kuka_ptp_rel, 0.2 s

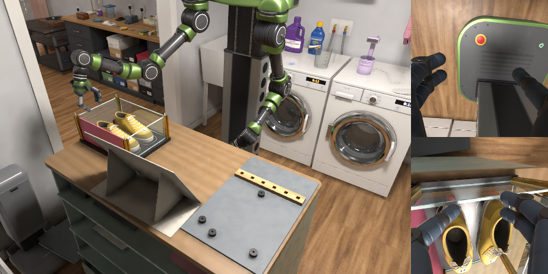R joints 18 50 69 10 -99 160, 679 -409 1024, -31 0 -95, -95 -10 31, 50, tips 0 -34 145, 12 34 147, -12 34 147. L joints -5 -34 95 45 -65 75, 186 141 586, 0 0 -100, 0 -100 0, 83, tips 0 51 145, 12 -49 147, -12 -50 146. Torso joints 598. Base. Camera 1474 854 1748, -68 -49 -55, -59 81 0

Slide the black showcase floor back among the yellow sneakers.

R: PTP_REL {A1 0.01, A2 0.03, A3 -0.09, A4 0.01, A5 0.04, A6 -0.01}
R: GRIP(56.9)
L: PTP_REL {A1 -0.05, A2 0.01, A3 0.00, A4 0.00, A5 0.02, A6 0.05}
L: GRIP(83.5)
SET_base({forward 0.2, left -1.0, turn_left -0.02})
